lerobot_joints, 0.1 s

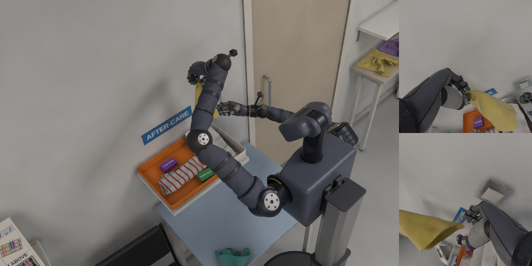R joints 40 33 -40 90 137 -19 15, 631 -55 507, 0 97 24, 100 0 0, 40, tips 15 19 124, 21 74 125, 4 74 125, -13 75 121, -27 77 110. L joints 132 18 -88 73 77 -91 61, 599 68 792, 27 4 -96, -95 -13 -28, 1, tips 17 -41 122, 21 -58 125, 5 -56 125, -12 -53 122, -27 -55 109. Torso joints 880. Base. Camera -460 776 1763, 60 -37 -71, -63 -77 -13
{"right_j1.pos": 39.9, "right_j2.pos": 33.4, "right_j3.pos": -40.3, "right_j4.pos": 89.9, "right_j5.pos": 136.6, "right_j6.pos": -18.5, "right_j7.pos": 14.7, "right_grip.pos": 41, "right_thumb_x.pos": 15.2, "right_thumb_y.pos": 19.4, "right_thumb_z.pos": 124.3, "right_index_x.pos": 21.2, "right_index_y.pos": 74.5, "right_index_z.pos": 125.1, "right_middle_x.pos": 3.5, "right_middle_y.pos": 73.9, "right_middle_z.pos": 125.3, "right_ring_x.pos": -12.8, "right_ring_y.pos": 74.8, "right_ring_z.pos": 121.5, "right_little_x.pos": -27.4, "right_little_y.pos": 76.9, "right_little_z.pos": 109.5, "left_j1.pos": 132.3, "left_j2.pos": 17.8, "left_j3.pos": -88.4, "left_j4.pos": 73.2, "left_j5.pos": 77.4, "left_j6.pos": -90.7, "left_j7.pos": 60.6, "left_grip.pos": 1, "left_thumb_x.pos": 17.2, "left_thumb_y.pos": -41.5, "left_thumb_z.pos": 122.5, "left_index_x.pos": 21.2, "left_index_y.pos": -58.0, "left_index_z.pos": 124.8, "left_middle_x.pos": 4.6, "left_middle_y.pos": -56.2, "left_middle_z.pos": 124.6, "left_ring_x.pos": -12.5, "left_ring_y.pos": -52.8, "left_ring_z.pos": 121.8, "left_little_x.pos": -27.3, "left_little_y.pos": -55.4, "left_little_z.pos": 109.4, "t1.pos": 879.6, "forward.pos": 0.0, "left.pos": 0.0, "turn_left.pos": 0.0}

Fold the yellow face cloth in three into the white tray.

{"right_j1.pos": 39.5, "right_j2.pos": 31.7, "right_j3.pos": -39.3, "right_j4.pos": 88.8, "right_j5.pos": 136.3, "right_j6.pos": -19.5, "right_j7.pos": 13.0, "right_grip.pos": 41, "right_thumb_x.pos": 15.4, "right_thumb_y.pos": 20.0, "right_thumb_z.pos": 124.3, "right_index_x.pos": 21.2, "right_index_y.pos": 74.6, "right_index_z.pos": 125.1, "right_middle_x.pos": 3.6, "right_middle_y.pos": 74.0, "right_middle_z.pos": 125.2, "right_ring_x.pos": -12.8, "right_ring_y.pos": 74.9, "right_ring_z.pos": 121.5, "right_little_x.pos": -27.5, "right_little_y.pos": 77.1, "right_little_z.pos": 109.5, "left_j1.pos": 132.2, "left_j2.pos": 18.5, "left_j3.pos": -87.9, "left_j4.pos": 73.9, "left_j5.pos": 77.8, "left_j6.pos": -90.2, "left_j7.pos": 59.7, "left_grip.pos": 0, "left_thumb_x.pos": 16.6, "left_thumb_y.pos": -46.9, "left_thumb_z.pos": 120.5, "left_index_x.pos": 20.6, "left_index_y.pos": -53.5, "left_index_z.pos": 123.7, "left_middle_x.pos": 4.6, "left_middle_y.pos": -55.3, "left_middle_z.pos": 124.3, "left_ring_x.pos": -12.5, "left_ring_y.pos": -52.7, "left_ring_z.pos": 121.8, "left_little_x.pos": -27.3, "left_little_y.pos": -55.4, "left_little_z.pos": 109.4, "t1.pos": 879.5, "forward.pos": 0.0, "left.pos": 0.0, "turn_left.pos": 0.0}
